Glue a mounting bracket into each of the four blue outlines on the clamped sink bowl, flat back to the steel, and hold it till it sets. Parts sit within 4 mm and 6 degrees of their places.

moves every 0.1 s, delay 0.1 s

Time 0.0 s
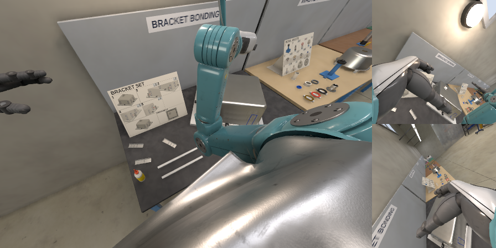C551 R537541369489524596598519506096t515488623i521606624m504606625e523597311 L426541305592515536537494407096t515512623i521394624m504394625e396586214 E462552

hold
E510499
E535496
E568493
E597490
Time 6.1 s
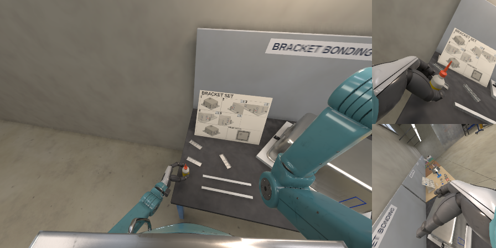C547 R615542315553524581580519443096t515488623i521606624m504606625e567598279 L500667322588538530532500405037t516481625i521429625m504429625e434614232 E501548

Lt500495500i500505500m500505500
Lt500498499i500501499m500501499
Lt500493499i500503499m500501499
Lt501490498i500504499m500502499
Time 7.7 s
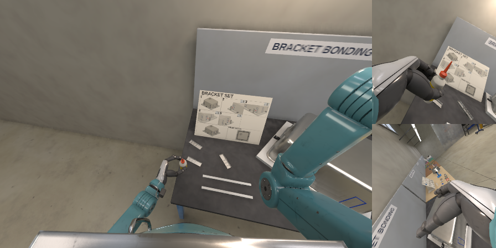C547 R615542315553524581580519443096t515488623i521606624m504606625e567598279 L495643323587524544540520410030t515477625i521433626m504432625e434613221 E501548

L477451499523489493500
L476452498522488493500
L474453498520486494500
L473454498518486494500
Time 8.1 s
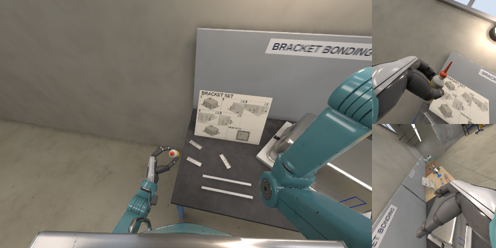C547 R615542315553524581580519443096t515488623i521606624m504606625e567598279 L484621323578500562557542429030t515477625i521433626m504432625e441611213 E501548

L473455497517485495500e509497491
L472455497515485496500e504497493
L472454497513485498500e502497494
L473453497511486499500e500498495
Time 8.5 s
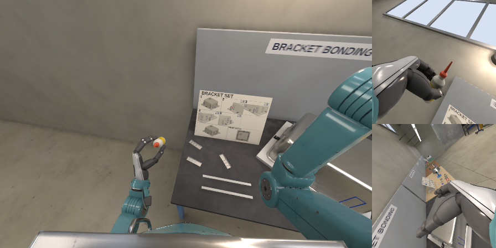C547 R615542315553524581580519443096t515488623i521606624m504606625e567598279 L471601323562481576572552454030t515477625i521433626m504432625e443610209 E501548

L473453498509487500500e498499496
L474452500508488502500e499500498
L477450502506491505500e500500501
L480449503504494508500e500501504
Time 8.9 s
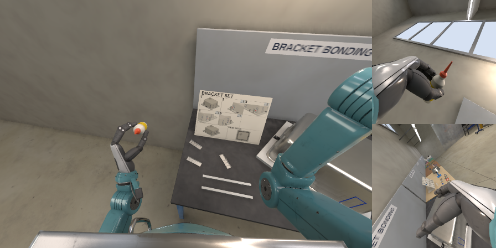C547 R615542315553524581580519443096t515488623i521606624m504606625e567598279 L460579323550474583576559473030t515477625i521433626m504432625e443610208 E501548

L486456504502497508500
L491467504501499506500
L496482502501500504500
hold
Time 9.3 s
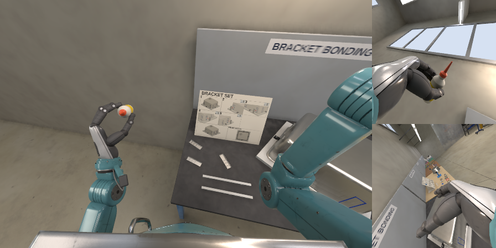C547 R615542315553524581580519443096t515488623i521606624m504606625e567598279 L456565324550477583571566476030t515477625i521433626m504432625e441611211 E501548

L500500500500500500500
hold
hold
B500501500
B497508498
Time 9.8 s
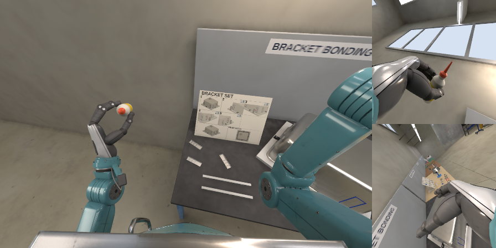C547 R615542315553524581580519443096t515488623i521606624m504606625e567598279 L456565324550477583571566476030t515477625i521433626m504432625e441611211 E501548

B491521494
B486535491
B483546489
B481550488
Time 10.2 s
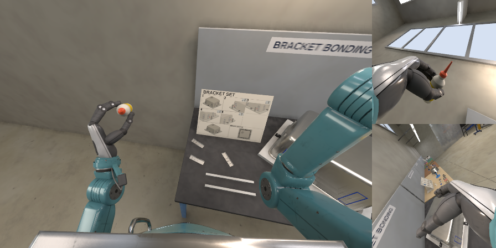C547 R615542315553524581580519443096t515488623i521606624m504606625e564598278 L455565324550477583571566476030t515477625i521433626m504432625e438611210 E501548

B481549487
B483543489
B487532492
B493518495
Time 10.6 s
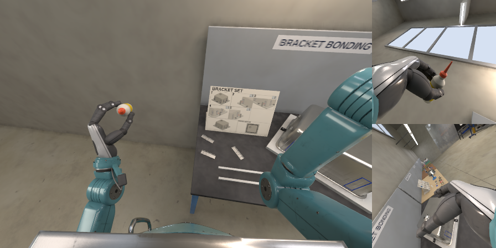C547 R615542315553524581580519443096t515488623i521606624m504606625e566598278 L456565324550477583571566476030t515477625i521433626m504432625e440611211 E501548

hold
hold
hold
hold
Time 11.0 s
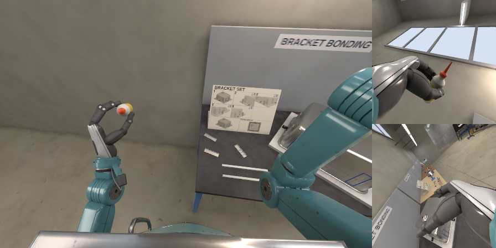C547 R615542315553524581580519442096t515488623i521606624m504606625e567598278 L455565324550477583571566475030t515477625i521433626m504432625e440611211 E501548

hold
hold
hold
hold
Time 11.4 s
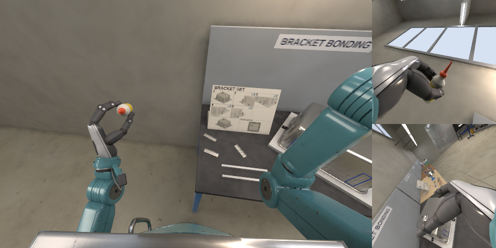C547 R615542315553524581580519443096t515488623i521606624m504606625e567598279 L456565324550477583571566476030t515477625i521433626m504432625e441611211 E501548

hold
hold
R500504500e500504500 L500504500e499503500
R500510501e500510501 L500510500e498510500
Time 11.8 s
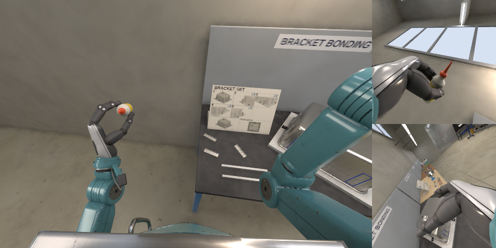C547 R615542315553524581580519443096t515488623i521606624m504606625e567599279 L456565324550477583571566476030t515477625i521433626m504432625e441611211 E501548

R500517502e500517503 L500517501e497517501
R500523503e500522502 L500523501e496520500
R501530504499500500500e499527497 L500528501e495520499
R501528504e499526498 L500525500e496520499
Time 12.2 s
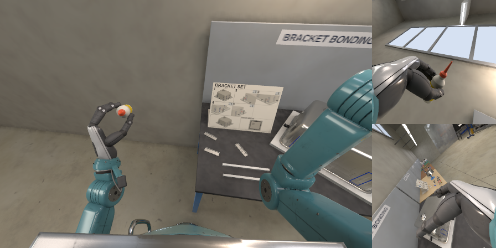C547 R615543314553525581580519443096t515488623i521606624m504606625e567601277 L455566323550477583571566476030t515477625i521433626m504432625e439611210 E501548

R500526504498501500500e499524500 L501522500e497520500
R500524504e500522502 L501520500e497519500
R500524504499500500500e500522502 L500520500e498519500
R500524504499500500500e500523502 L500520500e498519500
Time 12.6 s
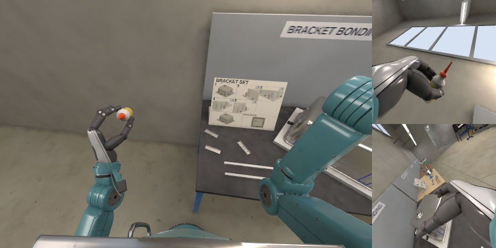C547 R615546314554526580579518441096t515488623i521606624m504606625e567602275 L456567321550477583571566476030t515477625i521433626m504432625e438611207 E501548

R500524504498500500500e500522503 L500520500e498519500
R500525504e501522502 L500520500e497519500
R500523504499500500500e501522504 L500518500e497519500
R500518503499500500500e502518509 L500513499e499519500
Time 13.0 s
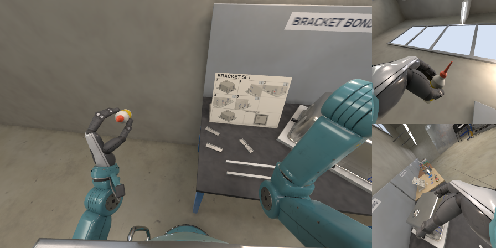C547 R615548313553528580579516441096t515488623i521606624m504606625e567602273 L455567318550477583571566476030t515477625i521433626m504432625e437610205 E501548

R500509502e502510508 L500506499e499512500
hold
hold
hold
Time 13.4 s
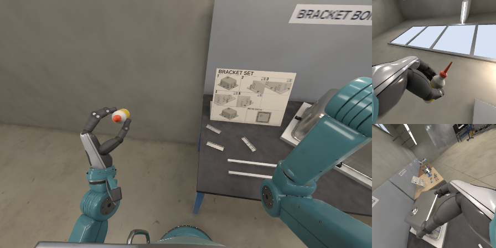C547 R615546312553528580579516441096t515488623i521606624m504606625e567600274 L455564317550477583571566476030t515477625i521433626m504432625e436608204 E501548

hold
R496510508500496496500t500501500i500499500m500499500
R491520516501491492500t500506501i500494501m500493500
R485531523502485487500t500511501i500489501m500488500e519528440
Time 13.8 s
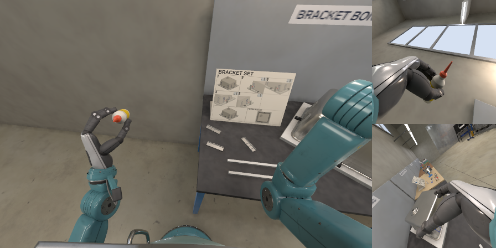C547 R614549315551526582582513444096t515489623i521604625m504606625e567605266 L455565317550477583571566476030t515477625i521433626m504432625e436608204 E501548

R481540529501480484500t500515501i500486501m500488500e539523427
R479546532497477485500t500513500i500488500m500488500e538513431
R478547533494476486500t500512500i500489500m500488500e531503445 L500500500
R477547533492475487500t500513500i500489500m500488500e529497459
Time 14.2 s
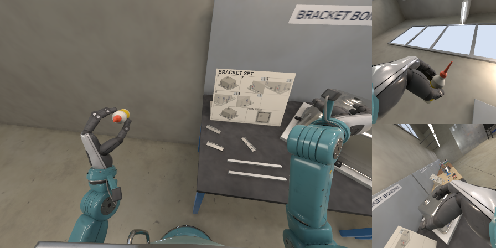C547 R605566328530519593595493471069t515505624i521588626m504590625e581611239 L455565317550477583571566476030t515477625i521433626m504432625e436608204 E501548

R478546532490475488500t500506500i500495500m500490500e531492472
R479544531487475489500t500504500i500495500m500495500e532488485
R480542530485476490500t500498500i500499500m500499500e532486496
R479540529484476490500t500506499i500495499m500498499e531485505
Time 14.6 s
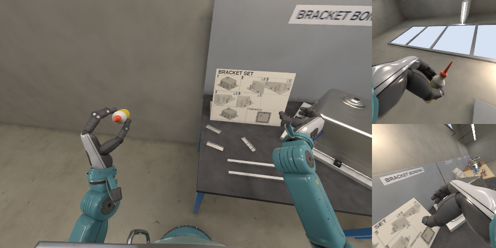C547 R594586342500532595596474509050t515514624i521579626m504579625e594607232 L455565317550477583571566476030t515477625i521433626m504432625e436608204 E501548

R478539529483476490500t500501500i500498500m500498500e530483513
R477538528482477491500t500504500i500497500m500498500e528481521
R476537527482479491500t500500501i500501500m500500501e524481528
R475536526481480490500
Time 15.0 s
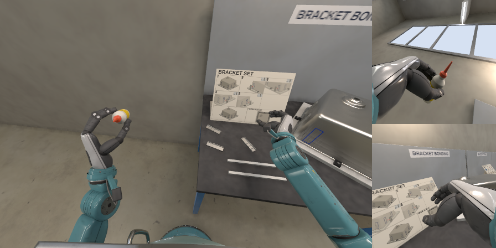C547 R583604353476556579583469547045t515517624i521576625m504577625e604600240 L455565317550477583571566476030t515477625i521433626m504432625e436608204 E501548

R473536526479481489500t500499500i500501500
R470535525478483488500
R468534524477486487500m500500499
R464533523476490486500
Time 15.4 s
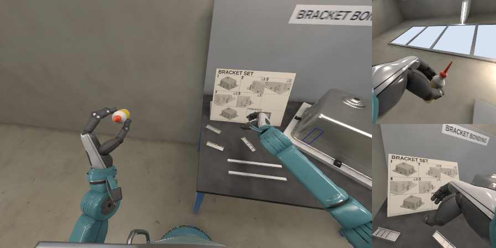C547 R571621363470581550563477574046t515516625i521577625m504578626e603595258 L455565317550477583571566476030t515477625i521433626m504432625e436608204 E501548

R462532522475494485500
R460529519475499484500
R461524516477503484500
R469517511482504487500e446481540
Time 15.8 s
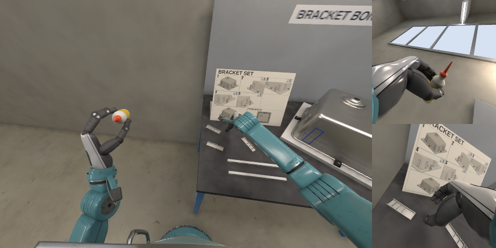C547 R555636370488598515555494584046t515516625i521577625m504577625e581591281 L455565317550477583571566476030t515477625i521433626m504432625e436608204 E501548

R479511507487504491500e461480529
R491505503494503495500e479487516
R497502501e493496505
R500500500500500500500
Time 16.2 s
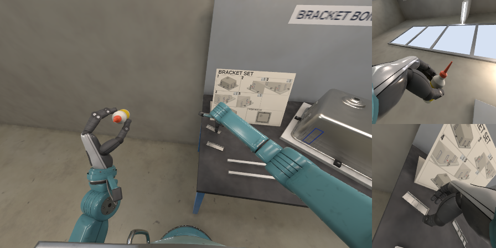C547 R548640372500600499558500581046t515516625i521577625m504577625e571586289 L455565317550477583571566476030t515477625i521433626m504432625e436608204 E501548

hold
hold
Rt500503500i500497500m500498500
R500502501i500498500m500499500
R500504502500501500500t501512498i500493499m500497500
